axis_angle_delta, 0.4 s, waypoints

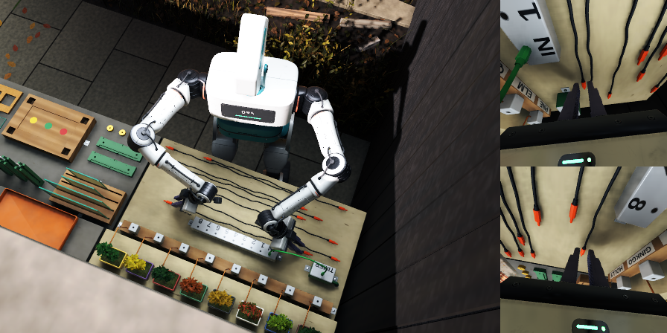R 448 -242 44, -6 -56 -83, 100 -9 -1, 19. L 557 273 43, 10 55 -83, -98 19 1, 19. Base. Camera 990 117 1793, -39 -5 -92, -15 99 2

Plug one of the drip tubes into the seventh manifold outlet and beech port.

right position: -0.1 -2.6 -2.8; rotation: 0.00 -0.03 -1.00 6.1
left position: 0.6 2.0 -2.7; rotation: 0.10 0.10 -0.99 0.6
base: 0.0 0.0 0.0
